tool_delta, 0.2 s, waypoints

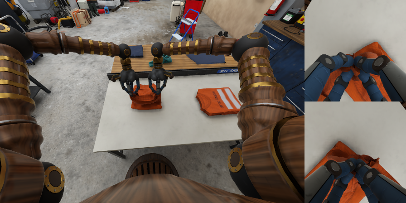R 45 584 497, 4 94 -34, -100 3 -5, 5, tips 0 -7 180, 6 4 182, -6 18 179, -17 0 175. L -154 585 482, 4 94 -34, -100 2 -4, 5, tips 0 9 179, 14 -3 179, -1 -15 176, -16 -1 175. Base. Head -5 55. Camera 814, 0 82 57, 100 0 0

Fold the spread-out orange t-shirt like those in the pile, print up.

R477501506500502500495t500533475i449496459m506457466r535500473 L478500506500502499495t500469477i456503464m501536472r533500475 B500500500 E499500
